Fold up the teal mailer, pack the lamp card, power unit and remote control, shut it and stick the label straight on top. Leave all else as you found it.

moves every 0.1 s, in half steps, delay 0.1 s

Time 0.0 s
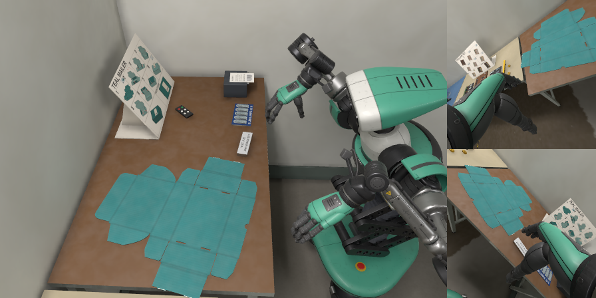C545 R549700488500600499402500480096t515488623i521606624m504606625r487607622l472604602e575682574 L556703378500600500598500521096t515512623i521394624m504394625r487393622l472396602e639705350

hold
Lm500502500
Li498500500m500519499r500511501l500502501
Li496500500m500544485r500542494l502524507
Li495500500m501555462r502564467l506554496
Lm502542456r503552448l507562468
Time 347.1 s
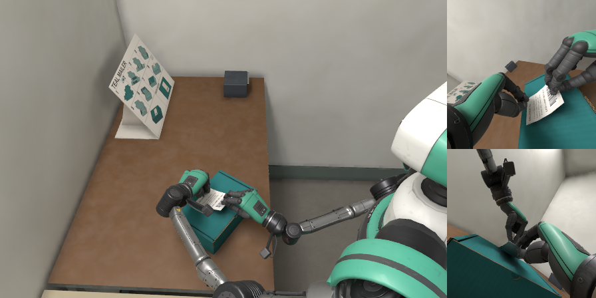C545 R497729417429549550459413528000t514543624i523553625m506553625r490543556l478541551e622717415 L480729428515593534463537415000t514460624i523453625m507450625r490459560l479460555e505689323

L501530501
R500498500 L501528499
L501522499
hold
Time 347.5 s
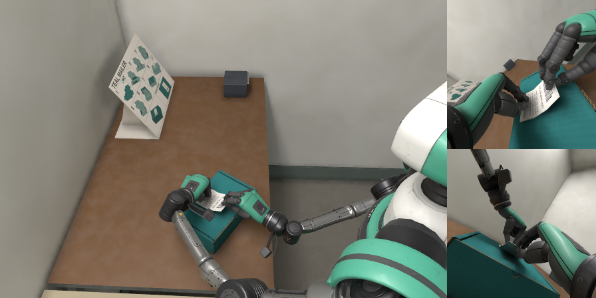C545 R498729417430551550458414529000t514543624i523553625m506553625r490543556l478541551e622717415 L480734428515593534463538415000t514459623i524452625m507450625r490459560l479460555e506690324

Lt502485493i499505497m499509495
L501510501t504471484i496512493m498515491l500500499
Lt506464478i495516491m497519488r500499498l500499498
Rt501509497i499495498m500494497 Lt505469481i497514492m497517490r500499497
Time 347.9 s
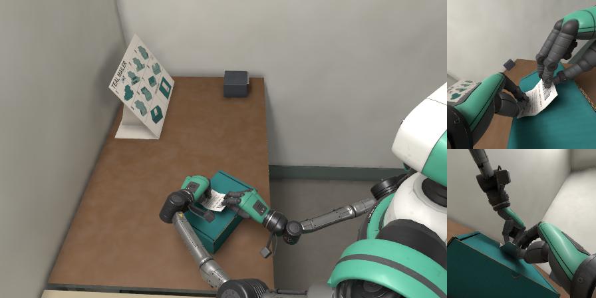C545 R498729417430551550458414529000t514543624i523553625m506553625r490543556l478541551e622717415 L480735428515593534463538415000t514456621i521451625m507450625r490459560l478460554e506690324

Rt499500500i500499500m500499500 Lt505478488i501512494m498513493l500499498
Rt500499500i500501500m500501500 Lt507469480i498518490m497518489r500499497l500499498
Rt500498500i500502500m499502500 Ll500499498
Rt500498500i500503500m500503500 Li494513493
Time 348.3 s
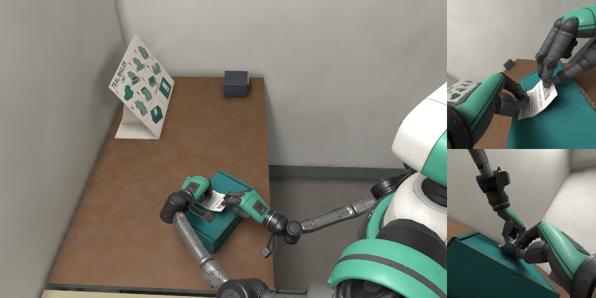C545 R498729417430551550458414529000t514541624i523554625m507554626r490543556l478541551e622717415 L480735428515593535462538415000t515453621i524454624m507451624r490457557l478458552e506690324

Rt500497500i500503500m500503500 Lt505469481i495515492m497517489
Rt500489500i500509501m500508500r500498504l500499502 Lt506469481i496517491
Rt500486499i500509500m500509499r500499503l501498505 Lm497518488
Rt500486499i500506500m500507500r500498507
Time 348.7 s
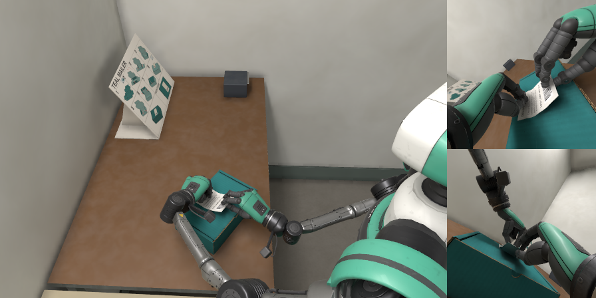C545 R498729417430551550458414529010t515535625i523561625m506560625r490542558l478541552e622717415 L480735428515593534462538415000t514453620i523452624m506451624r490457556l478458551e506690324

Rt500491499i501502500r500500504l500499503 Lt506470481
Rr500500504l500500502 Lt504476486i497513494m498514492r499499498l500499499
Rr500500502l500500502 Lt502483491i499509496m498510495l500499498
Rt500501500r500500502 Lt501491495i501505498m498506498r500499498
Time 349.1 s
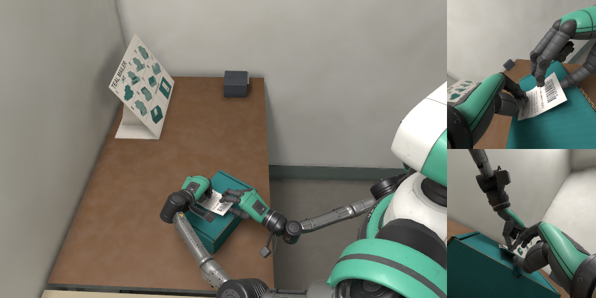C545 R497729418430551550458414529026t515523624i524564625m506565625r490541563l478539557e622717415 L480735428515593534462538415000t514453621i522451625m506451624r490457555l478457550e506690324

Rl500500502 Lt500500499i502501500m500502500r500499498l500499498
Rt500503500r500499501 Lt499510503i501495502m502497502r500499499l500500499
Rt500503500r500499501l501500501 Lm502497502r500501502l501502502
R510498493t500503501r500499501l501500501 Lt498508502r500501504l501503504
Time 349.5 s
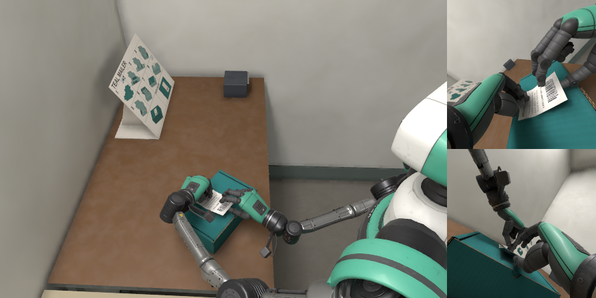C545 R497729417430551550458414529024t515525624i524564625m506565625r490541565l478539559e622717415 L480735428515593535462538415000t515452619i525450625m504452624r490456553l477456548e506690324

R526496484t500503501 Lr500502505l501502505
R543490484r500500501 Lr500501504l501501504
R557486498t500503500
R567480524 Lr500500502
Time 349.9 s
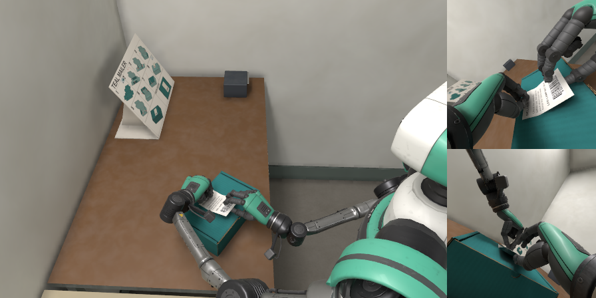C545 R503728415430551550458414529021t515528625i524564625m506565625r490540566l479539560e629717415 L480735428515593535462538415000t516454620i526448626m505452624r490458559l478459554e506690324

R578478550 Li500501500
R581478570499498499500e586462564
R576482577497492494500e585448577 Li499501500
R569486581496488493500e580434581
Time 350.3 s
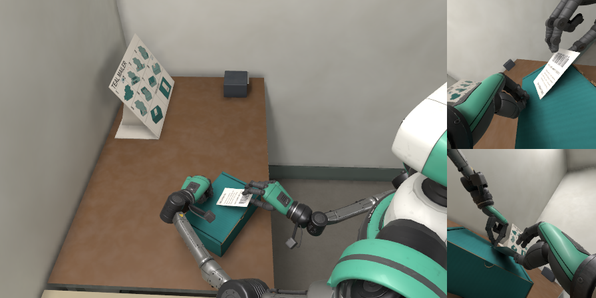C545 R519723425429552548457415529020t515530625i524564625m506565625r490540566l479539560e646710427 L480735428515593535462538415000t516455620i526448626m505452624r490458560l478459554e506690324

R561492580496484490500 Li499501500
R555492580495482489500t500499500
R555494580493482487500 Lt498505501i499502499
R556494579493482487500
